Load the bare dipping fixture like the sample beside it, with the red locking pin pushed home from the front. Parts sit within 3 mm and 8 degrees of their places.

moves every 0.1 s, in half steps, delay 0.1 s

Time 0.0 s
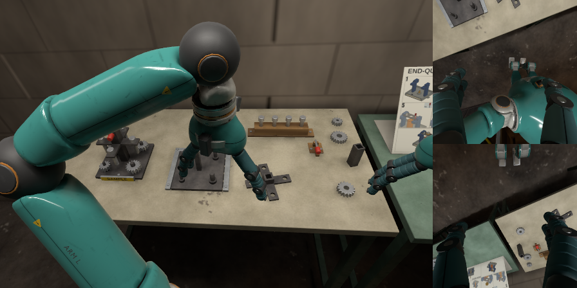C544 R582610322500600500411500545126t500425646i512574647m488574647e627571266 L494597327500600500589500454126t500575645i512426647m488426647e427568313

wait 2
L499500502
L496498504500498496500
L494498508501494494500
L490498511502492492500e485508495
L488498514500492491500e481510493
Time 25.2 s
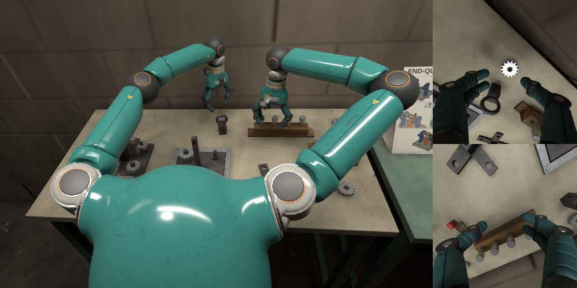C544 R537652431498600501416498555061t500460645i512538647m488538646e590591379 L490663472499600499586502551053t500536646i512466647m488466647e438604418

R600490532501522498500 L503518504
R599490534500522500500 L499506502
R600490536498524499500
R599492540499522497500e502500496
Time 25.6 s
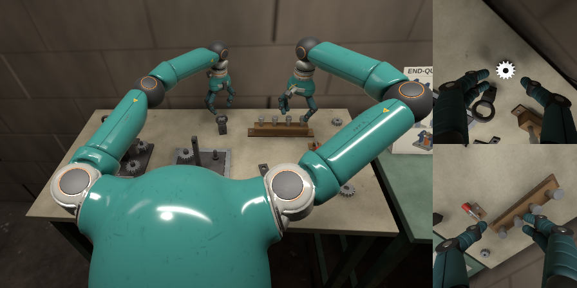C544 R559650438498600501427498568061t500460645i512538647m488538646e595595372 L491666473499600499586501551053t500536646i512466647m488466647e441607418

R598492542501522498500
R598492542501522498500
R599500540501520498500
R596508541501520498500
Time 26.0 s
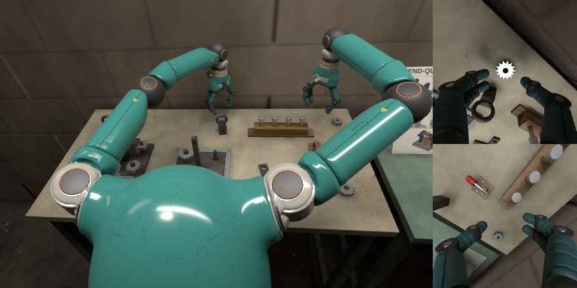C544 R580648447498600500439499580061t500460645i512538647m488538646e595595373 L491666473499600499586501551053t500536646i512466647m488466647e441607418

R593518542501518498500
R590532540501518498500e481516538
R572552531501516498500e486524533
R550566520501512498500e492526525
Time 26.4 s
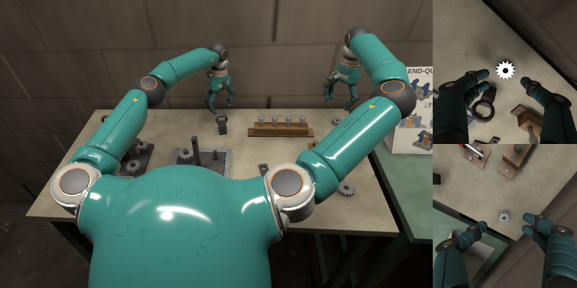C544 R600654456499600501451499587061t500460645i512538647m488538646e592599380 L491666473499600499586501551053t500536646i512466647m488466647e441607418

R528562512501506498500
R509546504
R499526502
hold
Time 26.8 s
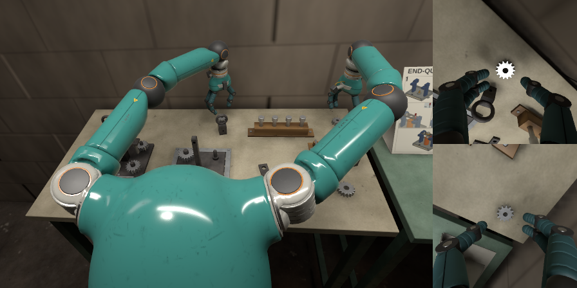C544 R605666458499600501454499589061t500460645i512538647m488538646e591604384 L491666473499600499586501551053t500536646i512466647m488466647e441607418

L500500500
hold
L500504500
L502518501
L503534504
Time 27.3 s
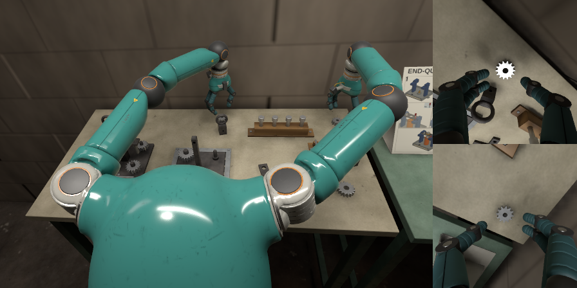C544 R605666458499600501454499589061t500460645i512538647m488538646e592604384 L491667473499600499586501551053t500536646i512466647m488466647e441607418

L503546504
L501548503
L500540500
L500528500
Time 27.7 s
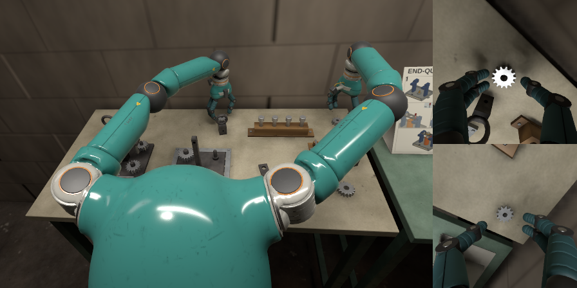C544 R605666458499600501454499589061t500460645i512538647m488538646e592604384 L491676473499600499586501551053t500536646i512466647m488466647e442612418

L500514500
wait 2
Lt500496500i500504500m500504500
Lt500495500i500505500m500505500
Lt500495500i500505500m500505500
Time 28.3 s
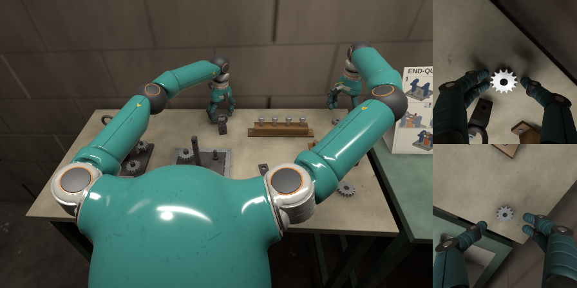C544 R605666458499600501454499589061t500460645i512538647m488538646e592604384 L491679473499600499586501551052t500536646i512466647m488466647e441614419

Lt500495500i500505500m500505500
Lt500495500i500505500m500505500
Lt500495500i500505500m500505500
Lt500499500i500501500m500505500
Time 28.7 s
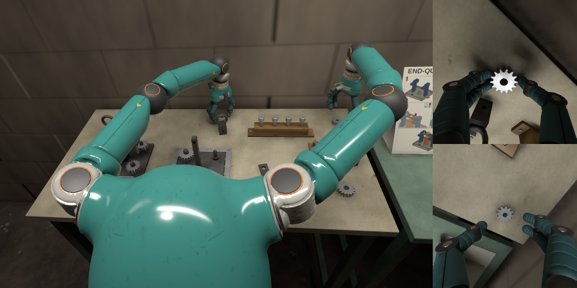C544 R605666458499600501454499589061t500460645i512538647m488538646e592604384 L491679473499600499586501551040t500529646i512472647m488472647e441614419

Lt500495499i500504499m500504499
Lt500485495i500511497m500510497
Lt500476492i500517495m500516495
L500496500t500475490i500518494m500518494
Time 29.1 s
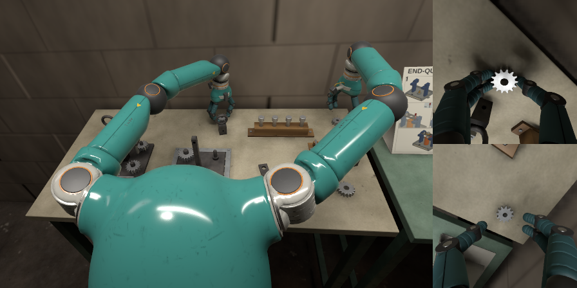C544 R605666458499600501454499589061t500460645i512538647m488538646e592604384 L491679473499600499586501551037t500528645i512473647m488474647e441614419

L500478500t500476491i500520494m500519494
L500452500500502500500
R501500498 L498424495500508500500
L495406488500514500500
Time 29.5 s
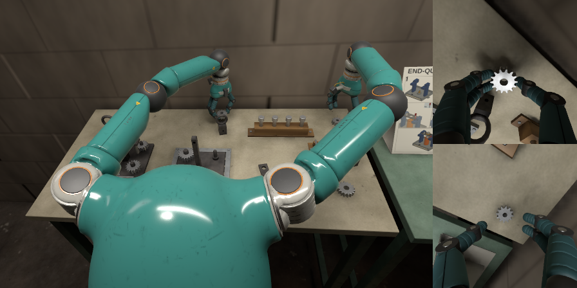C544 R605666458499600501454499589061t500460645i512538647m488538646e592604384 L491672473499600499587501550036t500526645i512473646m488474647e442612418

L490398479500518500500
L486406466499520502500
L476430450499520502500
L469456436500518500500
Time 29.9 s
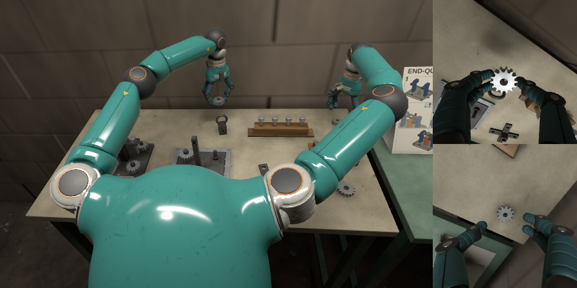C544 R605666458499600501454499589061t500460645i512538647m488538646e592604384 L489652468498600500593502538036t500526645i512473646m488474647e437599417

L465480422498520499500e409454499
L465502409497522501500e413464495
L472516399497522501500e427476495
L484520396498522499500e445482493
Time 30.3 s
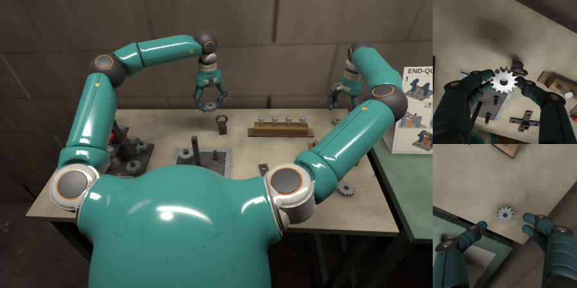C544 R605666458499600501454499589061t500460645i512538647m488538646e592604384 L482649450499600500597501523036t500526645i512473646m488474647e418589417

L498520396497522501500
L509520395499520502500
L517524399499518502500
L518534409497518501500
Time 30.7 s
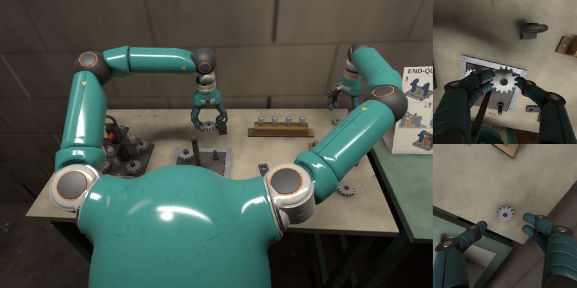C544 R605666458499600501454499589061t500460645i512538647m488538646e592604384 L482653428499600501600501507036t500526645i512473646m488474647e410586416

L515540434498512499500
L509540464498506499500
L503530486
hold
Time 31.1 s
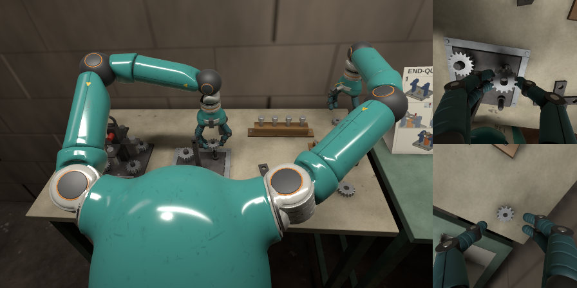C544 R605666458499600501454499589061t500460645i512538647m488538646e592604384 L485661415499600500600501500036t500526645i512473646m488474647e412587416

L500502500
hold
hold
L501502503500502500500
L505508503500504500500
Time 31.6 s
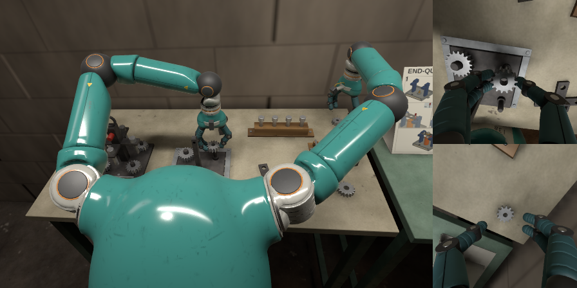C544 R605666458499600501454499589061t500460645i512538647m488538646e592604384 L485662415499600500600501499036t500526645i512473646m488474647e412588417

L505514503500504500500e511502501
L504514502
L502512501
L500514500
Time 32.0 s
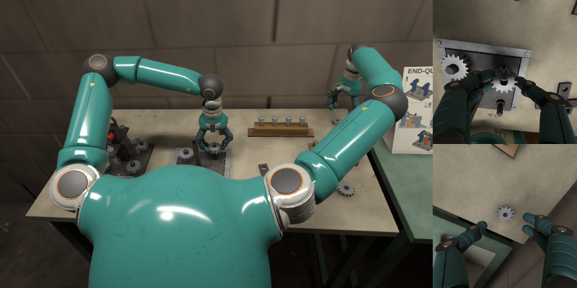C544 R605666458499600501454499589061t500460645i512538647m488538646e592604384 L486664416499600500600501497036t500526645i512473646m488474647e414588417

L500516500
L500518500
L500522500
L499522502
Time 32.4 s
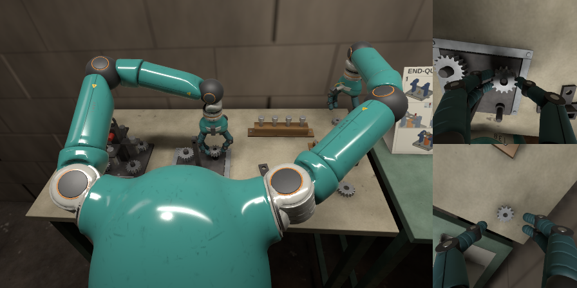C544 R605666458499600501454499589061t500460645i512538647m488538646e592604384 L486668415499600499600501497036t500526645i512473646m488474647e414590418

L499520502
L501518503
L501512503
hold
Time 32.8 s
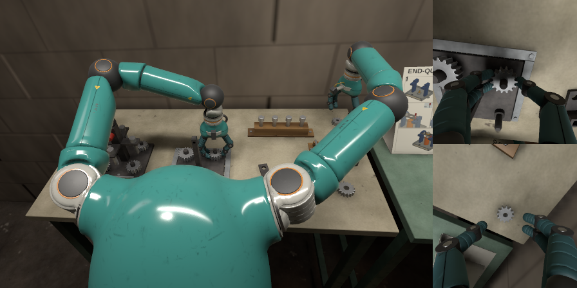C544 R605666458499600501454499589061t500460645i512538647m488538646e592604384 L486673415499600499600501497036t500526645i512473646m488474647e415593419

hold
R497516501500502500500t500505500i500495500m500495500
R497532501 L499502502
R498542499i500495500
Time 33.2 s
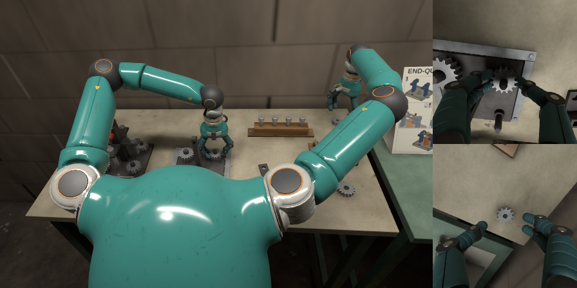C544 R604668458499600501455499589057t500462645i512537647m488536646e592605384 L486672415499600499600501497036t500526645i512473646m488474647e415593419

R500542500502500501500i500498500m500498500
R500534500t500509499i500493499m500493499
R500524500t500503500i500498500m500498500
R500512500t500508499i500493499m500494499
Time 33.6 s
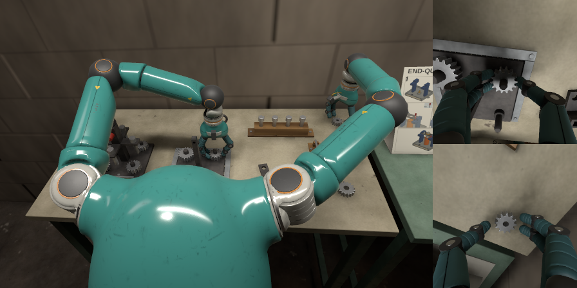C544 R604676458499600502455498589046t500469645i512531646m488531646e593608383 L486672415499600500600501497036t500526645i512473646m488474647e415593419

Rt500497501i500501501m500502501
R499500502
hold
Rt500504500i500495500m500496500 Lt500482495i500515496m500515496
